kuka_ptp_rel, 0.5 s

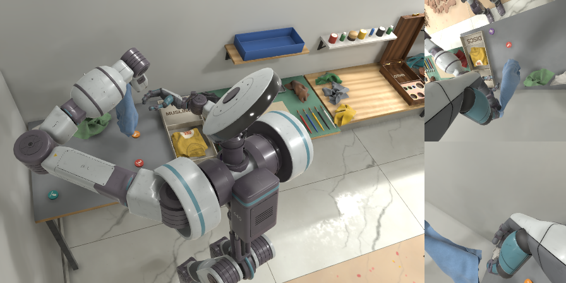R joints 38 32 -30 85 128 -32 -1, 745 -78 193, -3 100 0, 100 3 1, 41, tips 21 27 153, 29 88 154, 6 88 154. L joints 100 38 -74 116 66 -80 -91, 718 29 451, 91 -5 -40, 39 38 84, 0, tips 19 -51 153, 30 -61 154, 6 -58 153. Torso joints 524. Base. Camera -381 511 1531, 45 -42 -78, -58 -81 10

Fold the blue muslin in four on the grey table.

R: PTP_REL {A1 -0.85, A2 -0.55, A3 0.96, A4 1.81, A5 0.08, A6 2.08, A7 0.54}
R: GRIP(40.9)
L: PTP_REL {A1 0.95, A2 -0.20, A3 0.67, A4 -0.22, A5 1.14, A6 -0.84, A7 -0.17}
